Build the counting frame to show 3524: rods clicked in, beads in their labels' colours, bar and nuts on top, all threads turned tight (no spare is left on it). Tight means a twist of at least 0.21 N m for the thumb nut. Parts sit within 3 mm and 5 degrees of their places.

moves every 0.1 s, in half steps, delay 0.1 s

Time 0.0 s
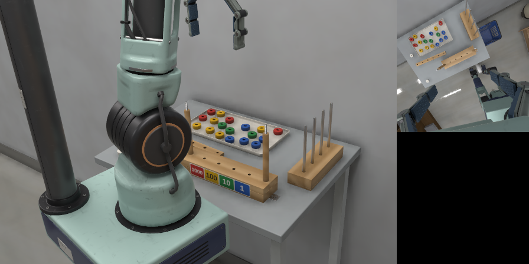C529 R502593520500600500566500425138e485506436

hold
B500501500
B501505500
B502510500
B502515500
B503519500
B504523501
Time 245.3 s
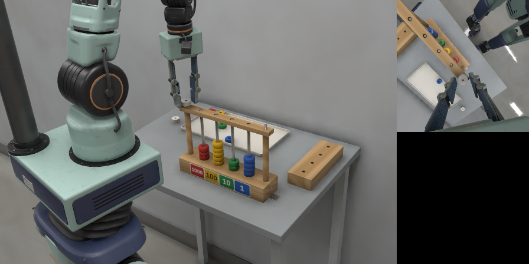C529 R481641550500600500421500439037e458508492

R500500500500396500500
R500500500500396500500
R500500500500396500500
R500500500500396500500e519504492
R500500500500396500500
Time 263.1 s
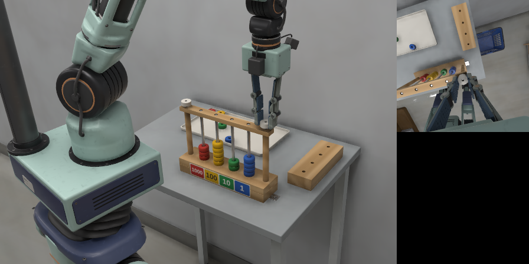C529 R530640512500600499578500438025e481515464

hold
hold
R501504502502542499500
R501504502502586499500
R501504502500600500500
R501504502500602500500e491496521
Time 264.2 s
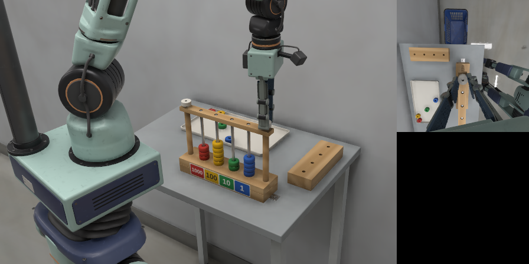C529 R530640512500600500446500416025e476512474

R501502502500604500500
R501502502500604500500
R501502502500604500500
R501502502500604500500
R501502502500604500500
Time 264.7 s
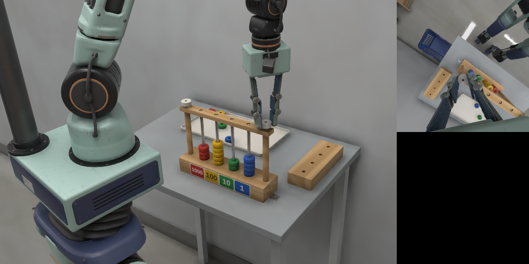C529 R530640512500600500400500497025e473511479

R501502502500604500500e499500512
R501502502500596500500
R501502502500560500500
hold
hold
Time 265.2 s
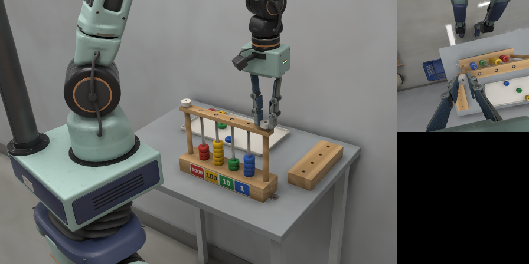C529 R530640512500600500419500559025e472511481

hold
R501502502500500500512
hold
hold
hold
R500500500500476500500
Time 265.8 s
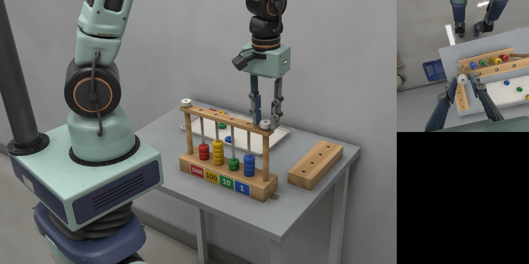C529 R530640512500600500419500559037e473511481

R500500500500432500500
R500500500500400500500
R500500500500390500500
R500500500500392500500e509502479
R500500500500390500500
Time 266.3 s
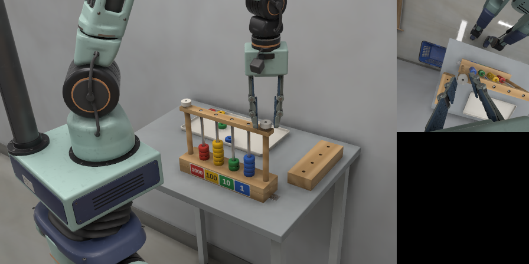C529 R530640512500600500401500487037e474511478

R502500499500390500500
R500500500500390500500
R500500500500392500500
R500500500501390502500e512506475
R500500500501390502500
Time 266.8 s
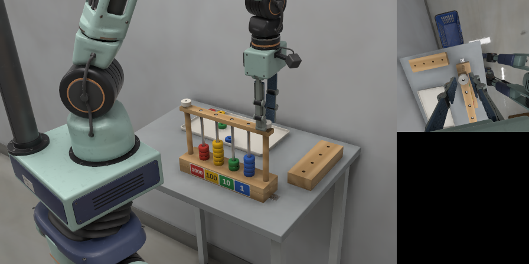C529 R530640512501600500461500408037e477512473

R500500500500390500500
R500500500500390500500e514506475
R500500500500392500500
R502500499500392500500
R498500501500390500500e518510465
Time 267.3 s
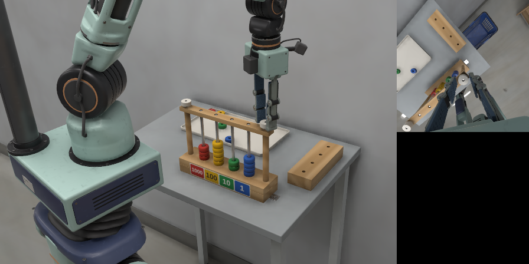C529 R530640512500600500559500420037e480514466

R500500500500390500500
R502500499500390500500
R500500500500392500500
R500500500500392500500e525522457
R500500500500390500500
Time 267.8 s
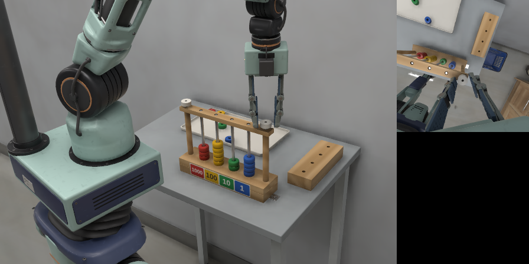C529 R530640512500600500599500511037e486518456

R500500500500390500500
R500500500500390500500
R500500500500392500500e530538454
R500500500500390500500
R500500500500390500500
